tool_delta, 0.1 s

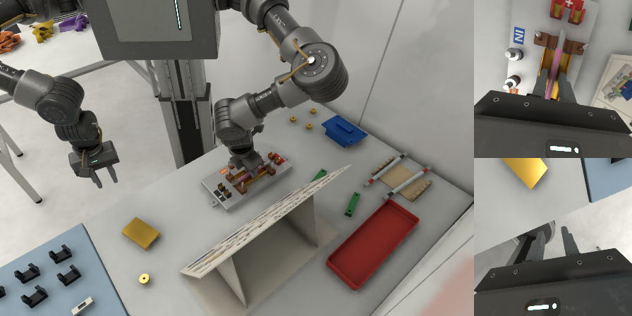R -390 674 546, 0 100 0, -89 0 -45, 32. L 28 750 639, 20 97 16, 62 0 -79, 22. Base. Camera 797, -2 73 68, 100 2 0

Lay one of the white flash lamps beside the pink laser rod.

R500500500 L503501495500500500500
